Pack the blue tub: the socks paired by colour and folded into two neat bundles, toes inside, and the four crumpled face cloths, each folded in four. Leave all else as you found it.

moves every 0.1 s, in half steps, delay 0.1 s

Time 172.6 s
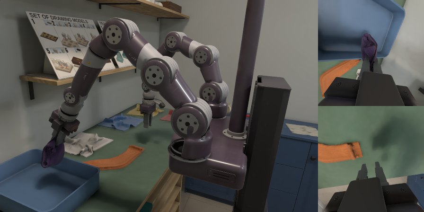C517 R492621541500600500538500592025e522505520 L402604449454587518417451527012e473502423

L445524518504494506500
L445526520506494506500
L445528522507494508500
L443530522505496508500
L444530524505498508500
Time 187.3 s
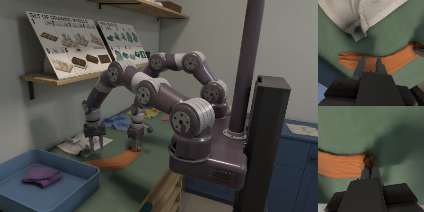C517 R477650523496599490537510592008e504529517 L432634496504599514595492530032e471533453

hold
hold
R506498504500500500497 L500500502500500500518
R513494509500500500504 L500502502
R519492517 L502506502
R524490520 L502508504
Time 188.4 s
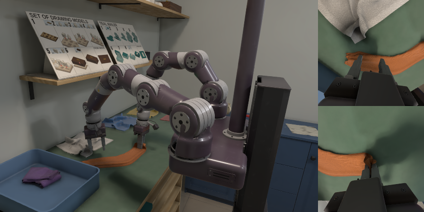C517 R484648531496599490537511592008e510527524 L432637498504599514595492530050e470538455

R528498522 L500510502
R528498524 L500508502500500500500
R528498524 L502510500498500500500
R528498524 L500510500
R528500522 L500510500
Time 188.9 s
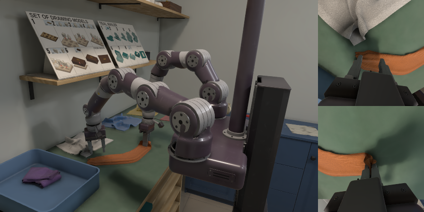C517 R492648538496599490537511592008e515526529 L432641499504599513595492530050e470541455

R523500518 L500508500
R517498513 L500506500
R508498505
R504498500
hold
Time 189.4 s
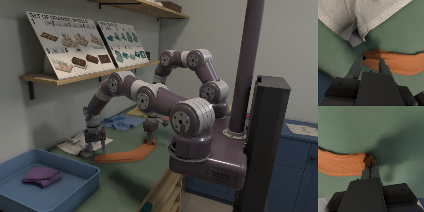C517 R496649542496599490537511592008e517526531 L431643500504599513595492530050e470543456

hold
L500502494500502498500
L495506490
L493512490502504498500
L495518490502506498500
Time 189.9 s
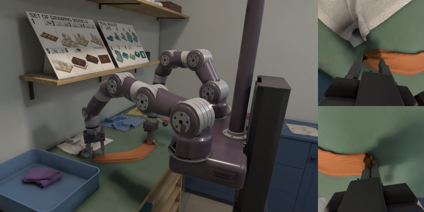C517 R496649542496599490537511592008e517526531 L430645499506599513596491528050e469546455

L497520492
L500520496
L502518498
L502514498
L502506498
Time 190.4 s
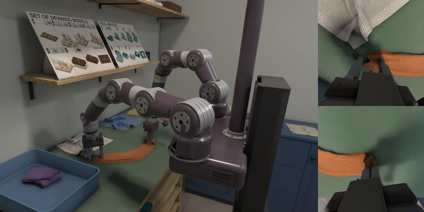C517 R496648542496599490537511592008e517526531 L430649498506599513596490526050e468550455

hold
hold
hold
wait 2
L504506498500500498496
L506506500
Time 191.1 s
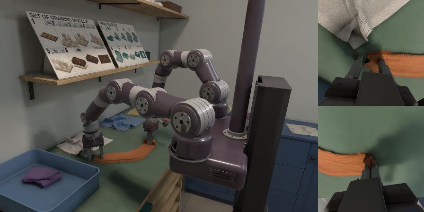C517 R496649542496599490537511592008e517526531 L430649498506599512596491527049e468551455

L508506499502500498496
L510504499502500498496
L512504501
L512504501502500498496
L512504501
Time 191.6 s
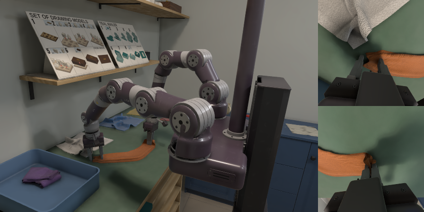C517 R496649542496599490537511592008e517526531 L430649498506599512596491527041e469550455

L512504499502500498496
L512504499
L512504501500500498496
L512504501
L512502501500500498496
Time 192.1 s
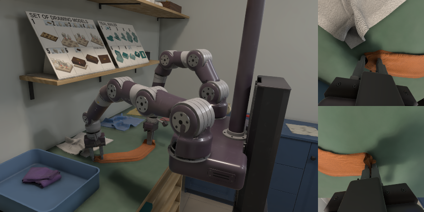C517 R496649542496599490537511592008e517526531 L432650499505599512596492527034e469549456

hold
L510502499502500498496
L510502499
L508502499502500500496
L508502499
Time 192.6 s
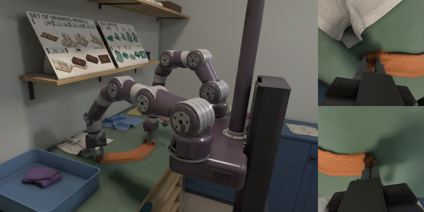C517 R496649542496599490537511592008e517526531 L433650499506599513596491527022e470548456

L508502499500500500496
L508502499
L506502500500500500496
hold
L504502498500500500496
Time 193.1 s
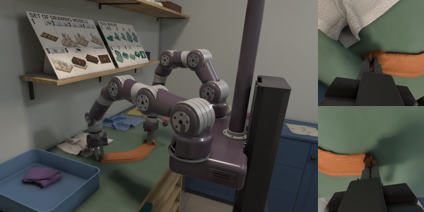C517 R496649542496599490537511592008e517526531 L434649500506599513596491527015e470547456

hold
L502502498500500500497
hold
L500502496500500500497
hold
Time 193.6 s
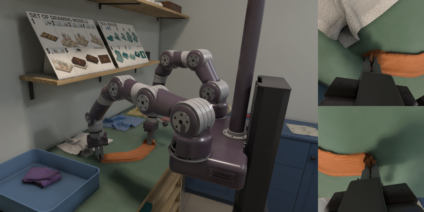C517 R496649542496599490537511592008e517526531 L435649500507599513596490527006e470548456

hold
hold
R500498498498500500500 L504494498498500504497
R500498498496500502500 L508484499497500510500
R502498498494500504500 L514470501497500514500
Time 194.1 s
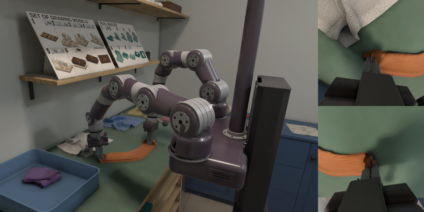C517 R496649542495599488537512592008e518527532 L435648500503599511596494527004e471545457

R504496498490500505500 L522460500495498518500
R504496498488500505500 L524458502493496521500
R502498498490500505500 L526460504493496519504
R500498498490500505500 L530464504491494519500
R500498498490500505500 L532468504491494519500
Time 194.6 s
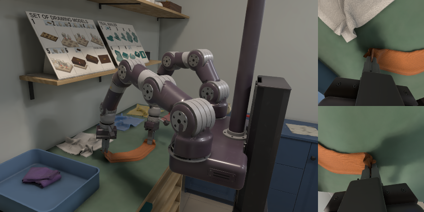C517 R496648542491597479537523590008e521528535 L442638501485599506595512530005e481530461

R502498498492500503500 L534476506491494519500
R502498498492500503500 L539482507491492517500
R500498498490500505500 L541488507489490517500
R502498498490500505500 L541490509489490517500
R502498498492500503500 L541494511491490517500
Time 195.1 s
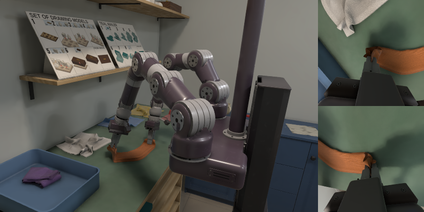C517 R496648542488595471536532588008e522530537 L452634504469595495589531535004e493526468

R502498496494500502500 L541498511491490515500
L541508511491492513500
L539514513493492511500
L537520513493492509500
R500496498 L535524514493492509500
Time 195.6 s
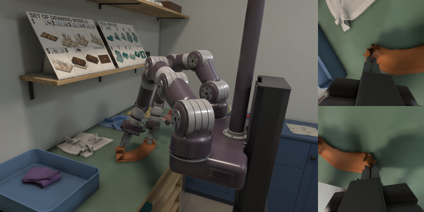C517 R496648542487594468535534587008e523531538 L463636508460590484581543539004e503532475

L531530510493492509500
L527532508494494506500
L521528507496496504500
L512520503496496504500
L506510500
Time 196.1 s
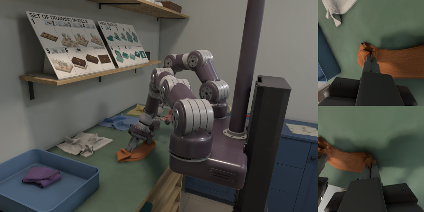C517 R496648542487594468535534587008e523531538 L469644511456586476576550541004e508543479

hold
L502498498
R502498498
L502498498500500500518
hold
L502498500502500498500
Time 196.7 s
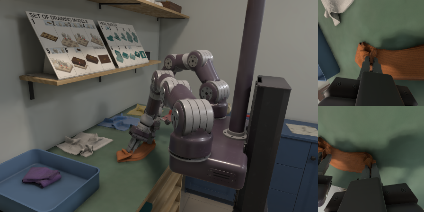C517 R496648542487594468535534587008e523531538 L470645511455586476576551540022e508544479

L506498502504500496500
L512498503504500494500
L521496507505500490500
L525494512509500483500
L529494512511500479500
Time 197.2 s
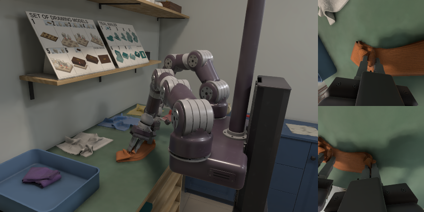C517 R496648542487594468535534587008e523531538 L474644513463591480580542543022e508541479

L529492510513500479500
L525478506511500483500
L518466499507500485500
L512458495507500485500
L505454492507500485500
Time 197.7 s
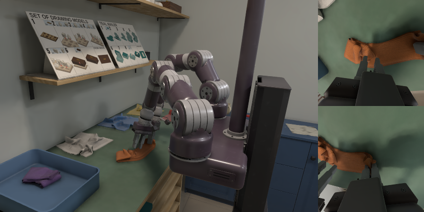C517 R496648542487594468535535587008e523531538 L479638515478597489586524545022e506531476

L492452476505502488500
L481454459505502488500
L472458440505502490500
L465462428503504490500
L465470424503504490500
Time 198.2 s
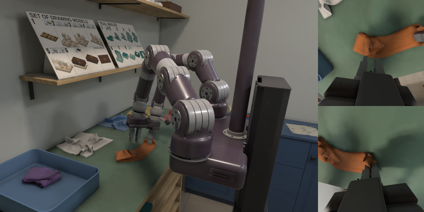C517 R496648542487594468535535587008e523531538 L473626503489599495589512544022e499516466

L465478426503502492500
L465482426502502494500
L467486426500502496500
L467490424500502496500
L464490422502502496500
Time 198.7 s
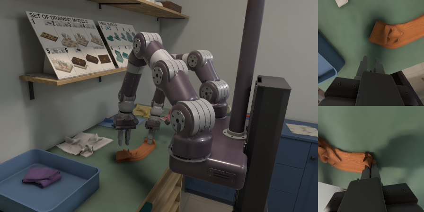C517 R496648542487594468535535587008e523531538 L463622483495600498590506542022e491507453

L464492418502504496500
L464492416500504496500
L464494414500502496500
L464496416500502496500
L469496430500502498500
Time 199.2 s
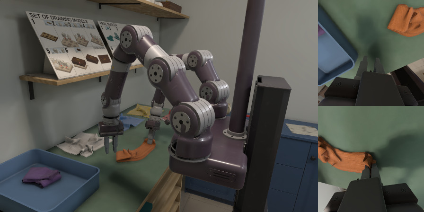C517 R496648542487594468535534587008e523531538 L453620461499600500592501540022e482503439

L478498447
L490498471500500500500
L497498490
hold
hold
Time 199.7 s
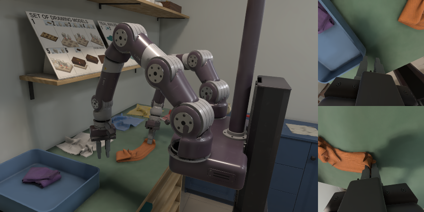C517 R496648542487594468535534587008e523531538 L450620454499600500592500539022e480502435

hold
hold
R500488496506502498500
R497476492512502495500
R497466486518504493500
R495460482521506490500
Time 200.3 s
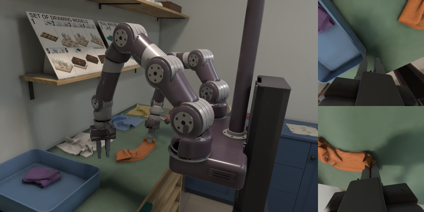C517 R495645541489596474537528588008e522525534 L450620454499600500592501539022e480502435

R490458479523510488500
R488460477523512488500
R486464473521514488500
R486466471519516489500
R484472467519518489500
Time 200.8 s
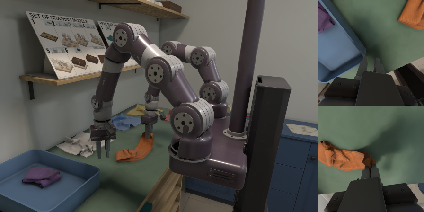C517 R492635535498600496548504587008e516513520 L450620454499600500592501539022e480502435

R481478465519518489504
R479482465519518489500
R477486464517520489500
R477490462517520489500
R477496464517518491500
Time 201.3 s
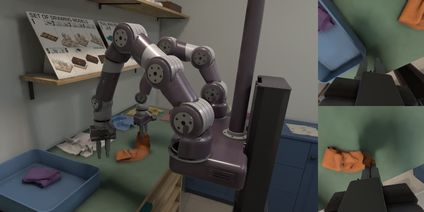C517 R487630526510599514562483577007e511512506 L450620454499600500592501539022e480502435

R473502464516516493500
R473508464512514493500
R473512466511514491500
R472516468511514491500
R472520470512512493500
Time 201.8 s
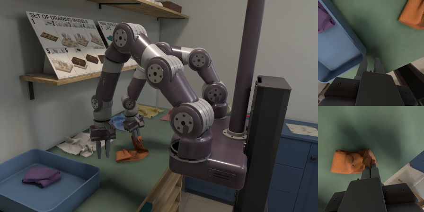C517 R479632516522594525569467564007e503520496 L450620454499600500592501539022e480502435

R476524472510510495500
R476526476508510495500
R478530479508508495500
R483528483506506498500
R489520489504504498500
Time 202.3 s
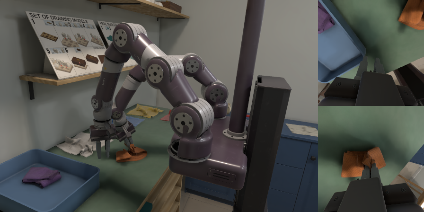C517 R472639510530590531573457554007e495532490 L450620454499600500592501539022e480502435

R496510494
hold
hold
hold
hold
hold
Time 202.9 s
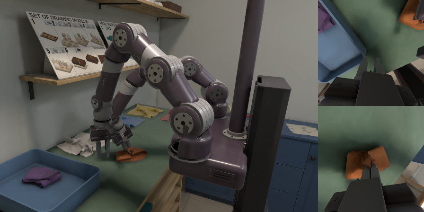C517 R470641509531590532573456553007e494535490 L450620454499600500592501539022e480502435

R502498502
hold
R502498502
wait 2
R504498498500498500500
R504498494
R505500490500496500500
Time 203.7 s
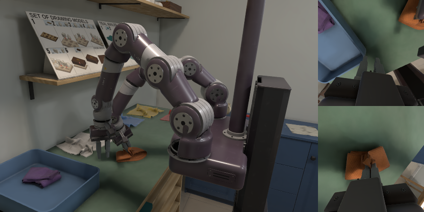C517 R471641509531590532572456553007e495534490 L450620454499600500592501539022e480502435

R507500489500492500500
R505498490500492502500
R505498488500494500500
R505500490500494500500
R506500494
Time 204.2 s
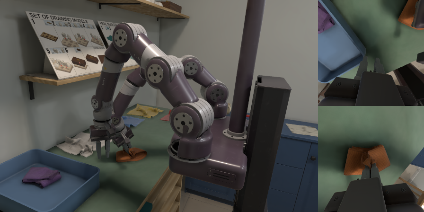C517 R472641506529590534569456558007e495533487 L450620454499600500592501539022e480502435

R504498496500498500500
hold
hold
hold
hold
R502496500498500502519
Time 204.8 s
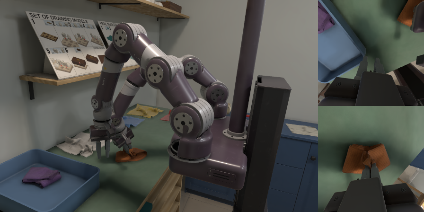C517 R472641505528590534568456559007e496533487 L450620454499600500592501539022e480502435

R500492500494500504500
R500490498491500509500
R498488496489498511500
R496492494487500513500
R491496491483502513500
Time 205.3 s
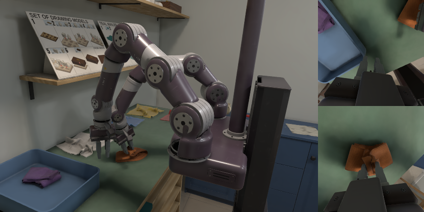C517 R471640504520594526571468562026e498528489 L450620454499600500592501539022e480502435

R483498483481502515500
R476500480481502519500
R472500480481502519500
R472500480483502515500
R472502478485502511500
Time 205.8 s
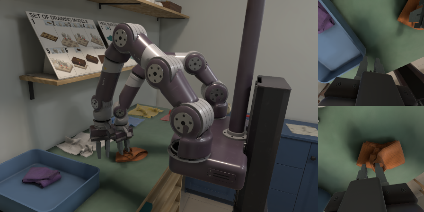C517 R464640499505599509576490565026e500525492 L450620454499600500592501539022e480502435

R474502480487502509500
R477498482488500507500
R479490483492500505500
R483474487496498502500
R487458493498494502500
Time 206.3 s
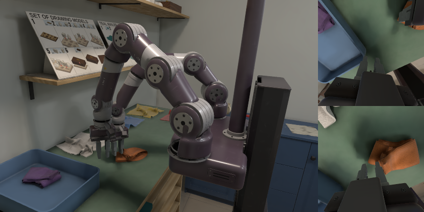C517 R457638494500600501576500565026e499525492 L450620454499600500592501539022e480502435

R498452502500490500500
R509452513500488500500
R520452533500486500500
R530454548500486500500
R536462556500486500500
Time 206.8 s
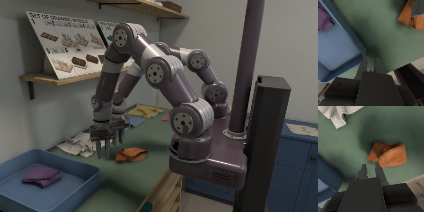C517 R460625501499600500568501573026e505514496 L450620454499600500592501539022e480502435

R538470559500486498500
R540482561502486498500
R540494559502486498500
R540498559502486498500
R542498561502486500500
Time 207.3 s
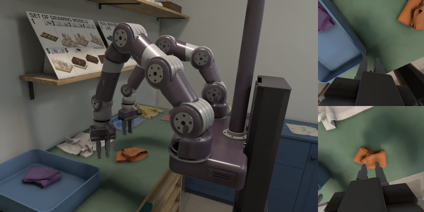C517 R470621517500600500557500582026e512509505 L450620454499600500592501539022e480502435

R547500563500486500500
R551500567500486500500
R553498570502486500500
R555500570502486498500
R557500574502486498500
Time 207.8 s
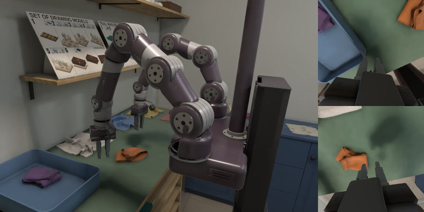C517 R483621535499600499546501589026e519507516 L450620454499600500592501539022e480502435

R557500574502488498500
R548498561502490500500
R537498543502492500500
R520500523
R506500506
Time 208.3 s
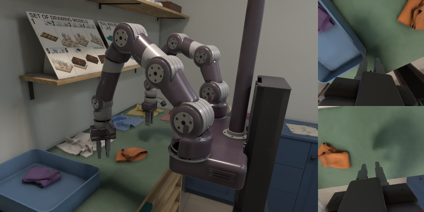C517 R494621549499600499538501593026e525506524 L450620454499600500592501539022e480502435

hold
hold
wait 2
R502498498
R502498496
hold
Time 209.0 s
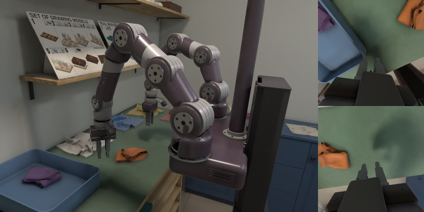C517 R494621549500600500538500593026e525506524 L450620454499600500592501539022e480502435

hold
hold
L505502514500502498540
L508506533502502496540
L512510551503502492540
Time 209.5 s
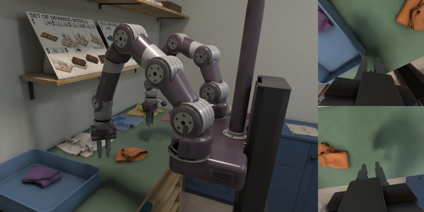C517 R494621549500600500538500593026e525506524 L451621458501600500592499539052e480504437

L515514565503502490522
L517518571505502490500
L517520571505502492500
L517522571505502492500
L517524569505502490500
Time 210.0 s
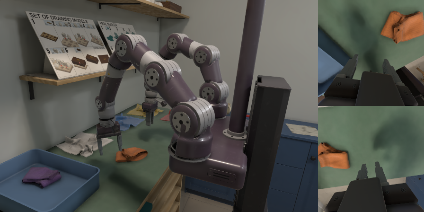C517 R494621549500600500538500593026e525506524 L455626477510599503593490536074e479513448

L517524569505502490500
L517526569505502490500
L517530567505502490500
L517532563505502492500
L514526551506502494500
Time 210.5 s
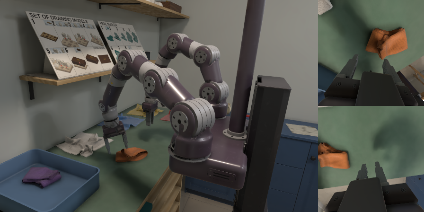C517 R494621549500600500538500593026e525506524 L459634496520598506592480534074e479527458

L511518535504500494500
L505508518
L502502504
hold
L502498498502500500500
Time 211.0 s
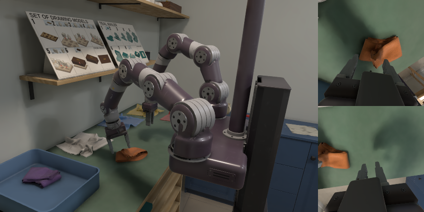C517 R494621549500600500538500593026e525506524 L460637502522597507591476533074e479531460

hold
hold
L500504498
L502510498
L504516498
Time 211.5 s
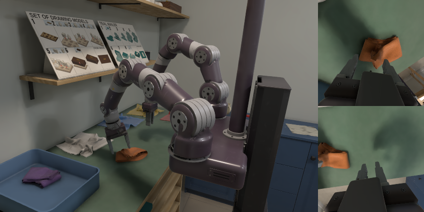C517 R494621549500600500538500593026e525506524 L460638502523597508591476533074e479532461

L504522500
L504524500
L504524498
L502524496
L500524496
